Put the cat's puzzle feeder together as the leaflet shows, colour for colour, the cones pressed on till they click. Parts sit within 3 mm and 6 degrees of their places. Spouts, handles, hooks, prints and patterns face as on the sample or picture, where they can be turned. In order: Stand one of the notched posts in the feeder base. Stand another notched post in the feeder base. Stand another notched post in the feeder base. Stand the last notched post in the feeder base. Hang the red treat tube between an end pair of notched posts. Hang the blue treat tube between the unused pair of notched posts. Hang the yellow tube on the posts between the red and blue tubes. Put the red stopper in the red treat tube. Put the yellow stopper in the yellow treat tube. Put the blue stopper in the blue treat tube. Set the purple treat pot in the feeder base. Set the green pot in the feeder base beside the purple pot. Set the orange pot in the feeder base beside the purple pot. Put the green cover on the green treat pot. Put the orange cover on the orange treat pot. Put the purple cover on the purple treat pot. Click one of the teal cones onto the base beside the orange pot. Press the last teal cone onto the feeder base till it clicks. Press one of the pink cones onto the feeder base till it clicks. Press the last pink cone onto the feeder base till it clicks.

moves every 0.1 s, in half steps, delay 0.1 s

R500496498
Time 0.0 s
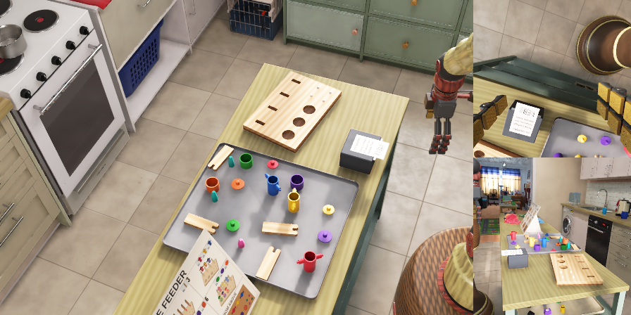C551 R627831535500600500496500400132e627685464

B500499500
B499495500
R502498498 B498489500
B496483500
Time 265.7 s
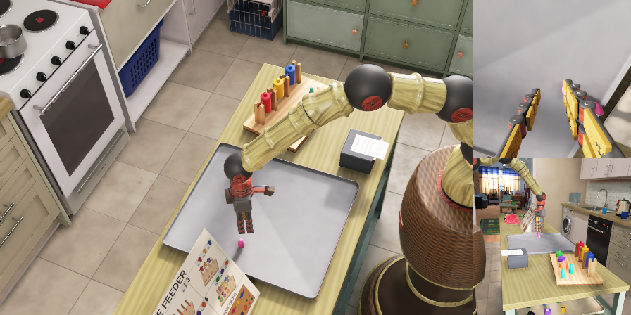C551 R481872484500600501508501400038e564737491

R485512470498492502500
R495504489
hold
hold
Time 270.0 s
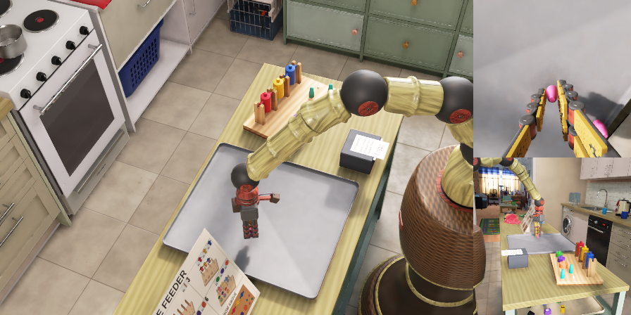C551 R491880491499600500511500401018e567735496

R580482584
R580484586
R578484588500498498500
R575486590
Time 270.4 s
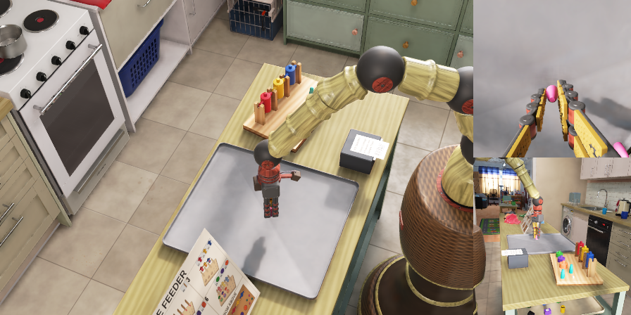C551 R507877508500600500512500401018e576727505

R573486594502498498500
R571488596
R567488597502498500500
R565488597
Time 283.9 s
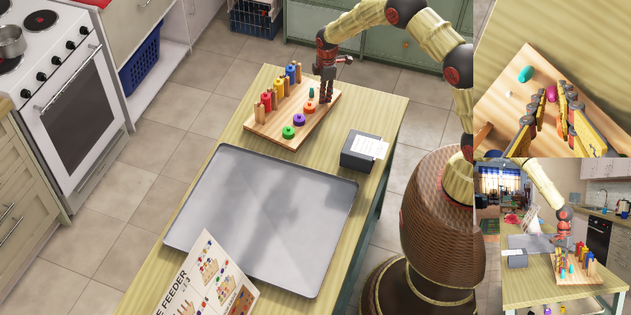C551 R556880630500600500518500402020e601739568

hold
hold
hold
hold
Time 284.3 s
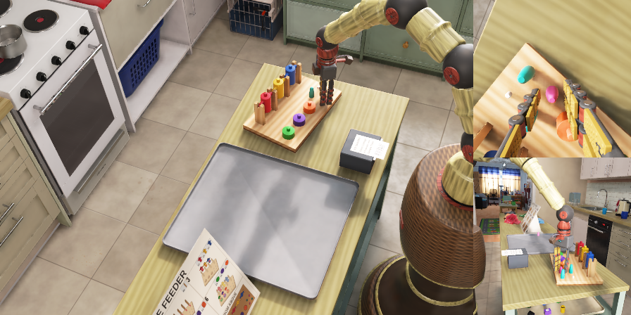C551 R556880630500600500518500402038e601739568

hold
R502472496502498500500
R499448492
R485426470500494502500
R474428443498490502500
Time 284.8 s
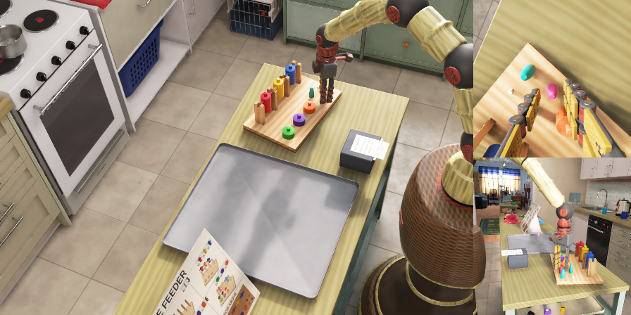C551 R556874629499600501519501402038e602733564

R458442419500486502500
R451462405500486502500
R448478398498486502500
R446484398498486502500
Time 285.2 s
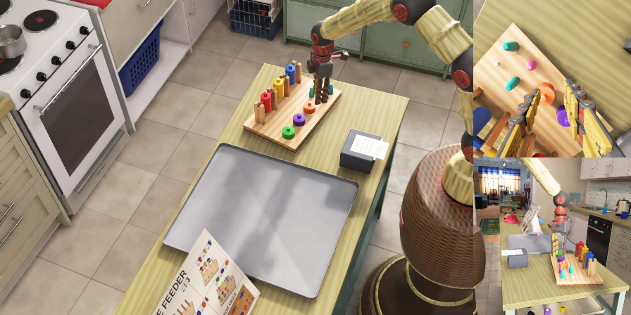C551 R547864613498600501528501404038e600725552

R448490396498486504500
R448492396498486504500
R448494396498486504500
R446496394498486504500
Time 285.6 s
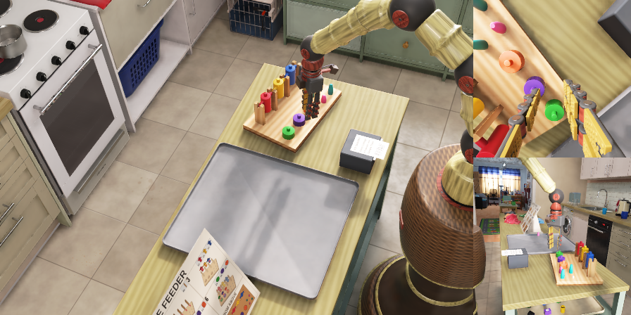C551 R536862592496600500538501407038e597721542

R446498394498486504500
R446498396496486502500
R446498396496488502500
R446498396498488504500
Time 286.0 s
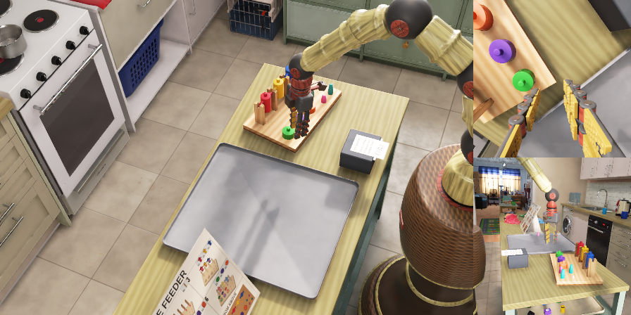C551 R525862571495600498547500412038e592720532

R446500396498486504500
R448500396498486504500
R446502396498486504500
R446500396498486504500
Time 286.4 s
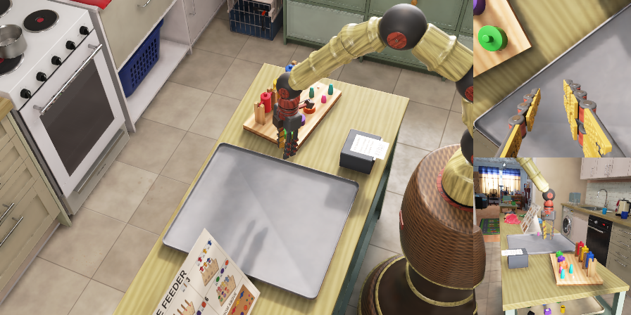C551 R515863550494600497555500416038e587721523

R446500398496486504500
R446502398496486504500
R446504398496486504500
R446504396498486504500
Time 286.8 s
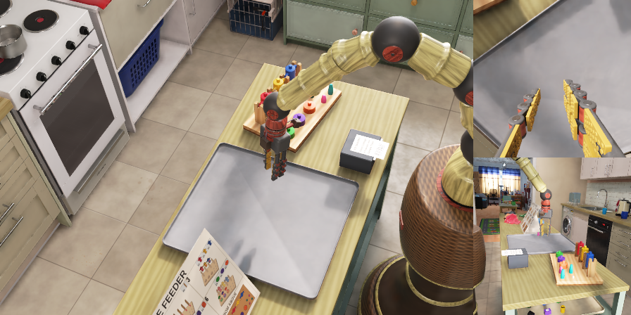C551 R503864529493600494563500422038e581723514

R446502396498486504500
R448504398498486504500
R446504400496488504500
R446504400496488504500
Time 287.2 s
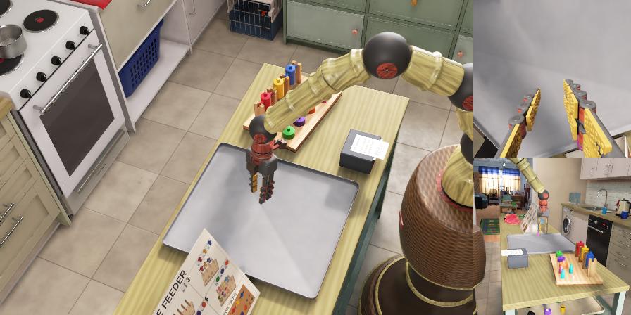C551 R493866507492599493570501429038e575727504

R446504398496486502500
R448506398496486502500
R448508400496486504500
R448508402498486504500
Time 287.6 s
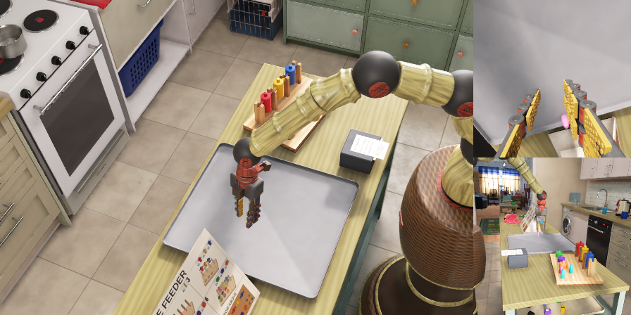C551 R481867486492599490576500435038e568733495

R451508405498486504500
R455510411496488504500
R465512432496492504500
R476512457498494502500
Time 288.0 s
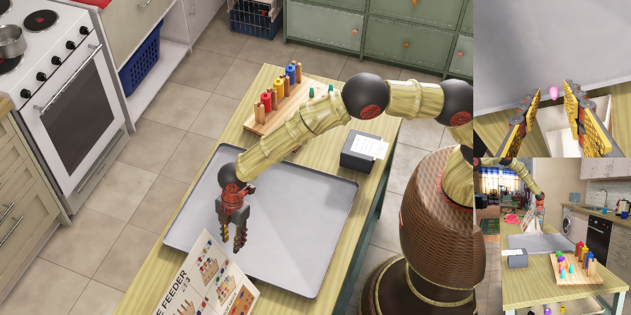C551 R472870467492599488582500443038e562741486

R490504483
hold
R504496502498500502500
hold
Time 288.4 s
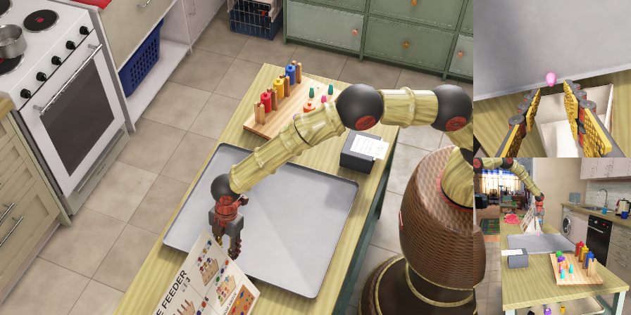C551 R469871463491599488583500444038e561742485

hold
hold
hold
R502496504
R501496506
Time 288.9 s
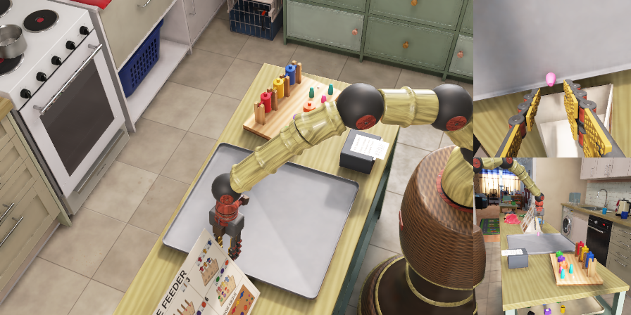C551 R469872463491599487583500444038e561742485

hold
hold
hold
R502514500
R502530500
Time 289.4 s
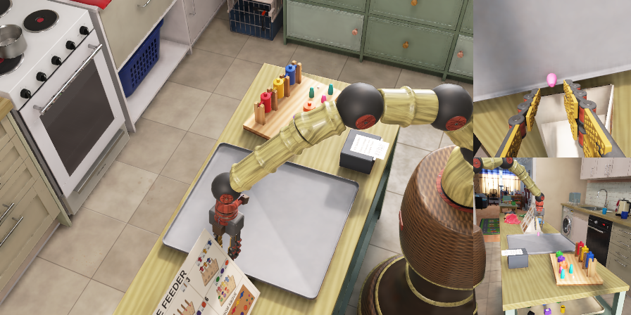C551 R469872463491599487583500444038e560743485

R504544500
R500538502
R502532502
R504522502
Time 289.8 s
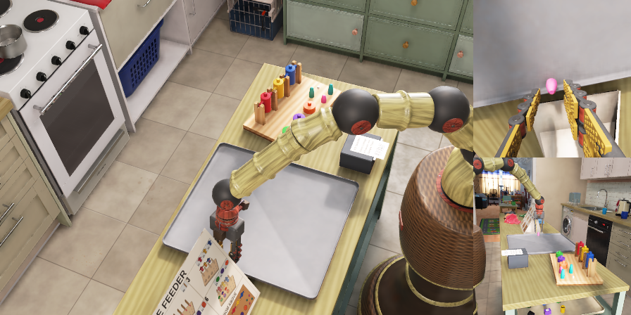C551 R469881463492599487583500444038e557748485

hold
hold
R502496502
hold
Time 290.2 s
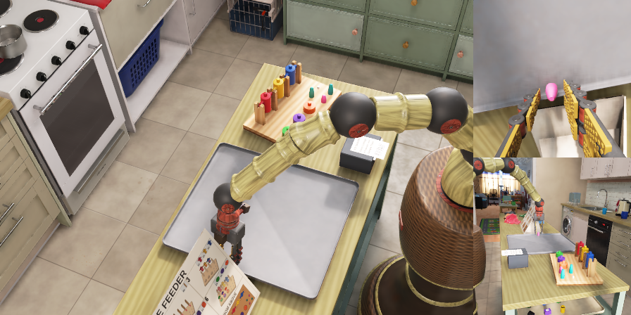C551 R469883463491599487583500444038e557749485

R502498502500500500471
hold
hold
hold
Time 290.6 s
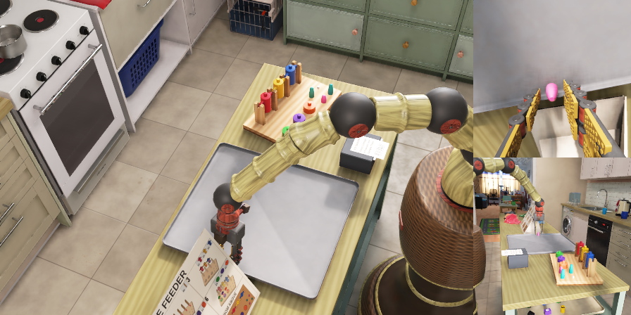C551 R469883463491599487583500444037e557749485

hold
hold
hold
hold
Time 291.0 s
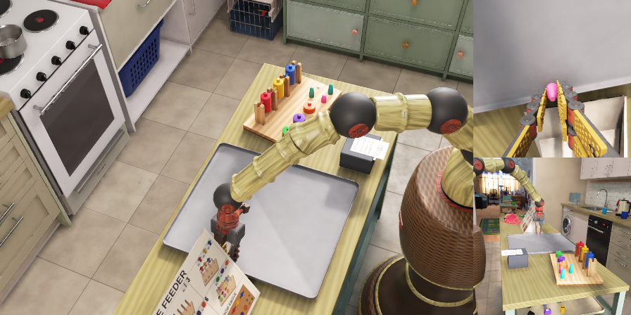C551 R469883463491599487583500444016e557749485

hold
hold
hold
hold
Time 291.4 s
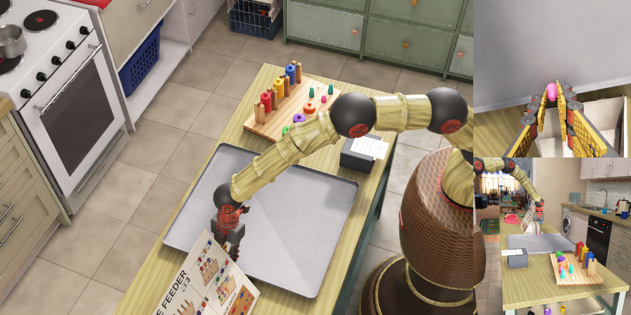C551 R469883463491599487583500444016e557749485

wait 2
R510482517500502500500
R520470538500510500500
R531460567500528500500
R541460589500546500500
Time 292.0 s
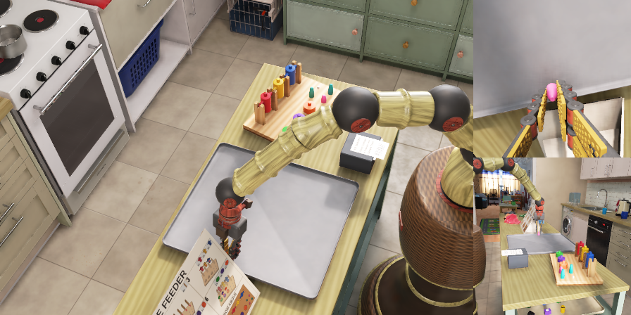C551 R472879470490599488578500437016e560744488

R546462601500556500500
R548466605500558498500
R548472605500560498500
R548472603500560498500
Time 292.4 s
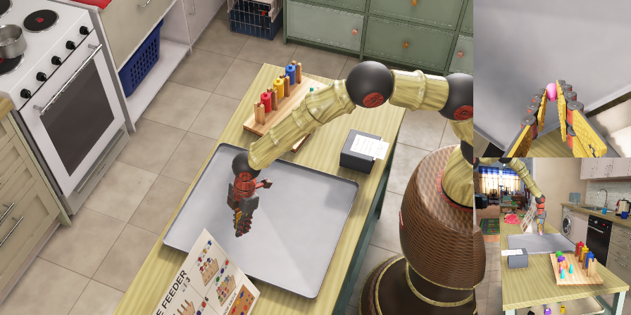C551 R481872491486599492547500412016e568733497

R550474604500560498500
R550474606502560498500
R549474608502560498500
R547476607502560500500
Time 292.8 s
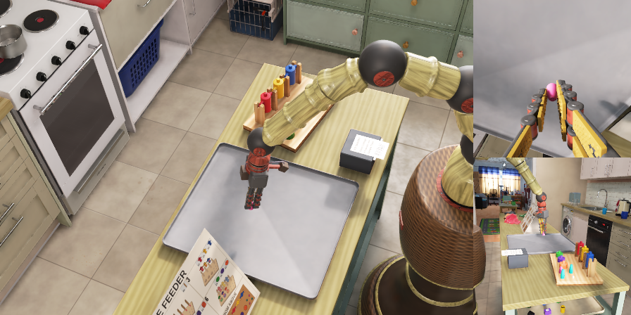C551 R491868512484599499507500400016e576726506

R549478608500560500500
R549480608500560498500
R549480608500560498500
R547480607502560498500
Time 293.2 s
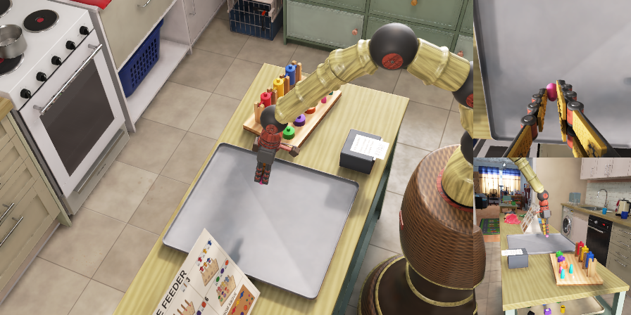C551 R500864534485599504465499406016e583721514

R550482606502560498500
R550480606502560498500
R549482608502560500500
R551484608502560500500
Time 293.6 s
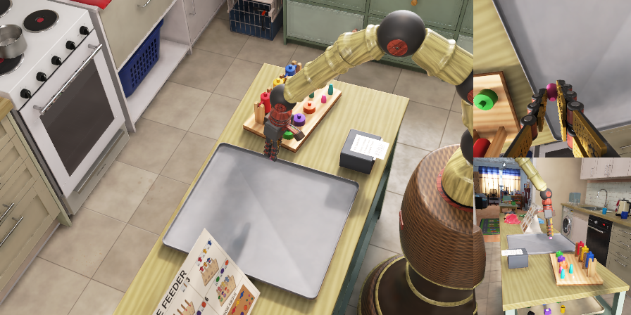C551 R510861555488599510430499429016e588719522

R552486606500560498500
R550486606500560498500
R550486606502560498500
R549488608502560498500
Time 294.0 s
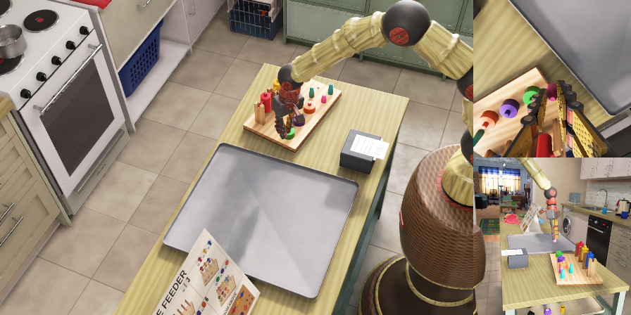C551 R520859577494599513407499464016e591719530

R550490606502560498500
R550492606502560500500
R550492606502560500500
R552494606502560500500
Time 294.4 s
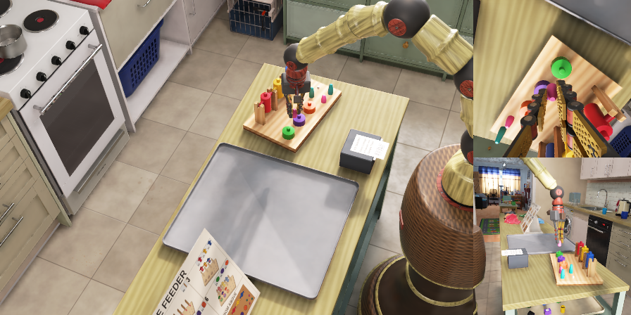C551 R529857599500599515400499505016e594722540

R552496606502560498500
R552500604502560498500
R550502604502560500500
R550506604502558500500
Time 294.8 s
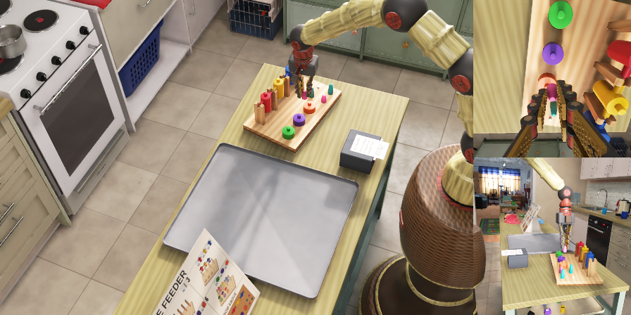C551 R539858620507599513411500546015e595727552

R550514602502558500500
R548522599502558500500
R543536589502558500500
R539546576502554498500
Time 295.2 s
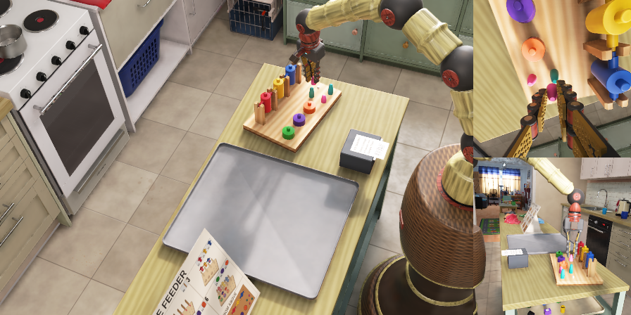C551 R548863641511599509437500578015e596738566

R525548549502542498500
R514540523502528500500
R504520502502514500500
R502504496
